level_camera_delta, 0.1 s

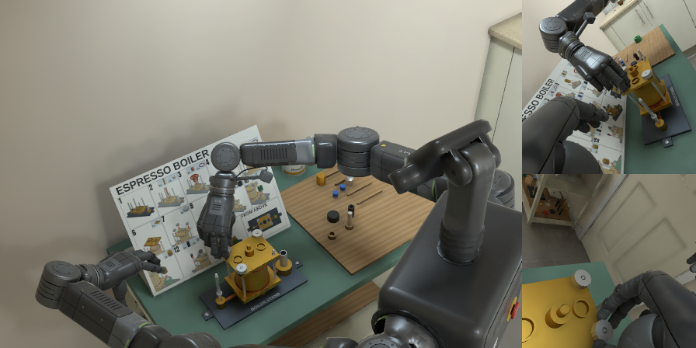R -150 1126 1012, -1 100 -3, -27 -3 -96, 18, tips 15 30 124, 24 64 125, 7 63 125, -10 40 65, -21 39 59. L -319 1073 856, 19 96 21, -61 28 -74, 96, tips 15 12 123, 21 -106 124, 4 -106 125, -13 -107 122, -28 -104 102. Base. Camera 1281, -4 66 75, 100 6 0

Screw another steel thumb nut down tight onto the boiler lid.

R500500500500548500484t501510498i499496498m499494497r500500498l501500498 L500500500 B500500500
